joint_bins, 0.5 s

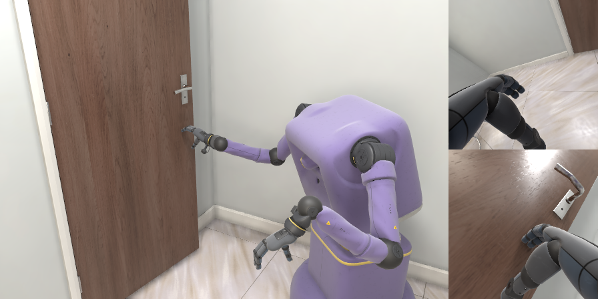R joints 31 31 13 93 -49 -43 64, 643 -633 754, 50 -70 -52, 36 -38 85, 83, tips 17 -11 104, 26 92 107, 7 92 107. L joints 32 43 7 121 42 -92 16, 562 393 715, 0 0 -100, -100 0 0, 83, tips 17 11 104, 26 -92 107, 7 -92 107. Torso joints 99. Camera 948 1339 1481, -23 -90 -37, -97 25 -1

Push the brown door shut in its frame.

167 142 124 62 128 169 143 255 128 128 128 128 128 128 128 128 128 128 128 128 128 128 128 128 255 128 128 128 128 128 128 128 128 128 128
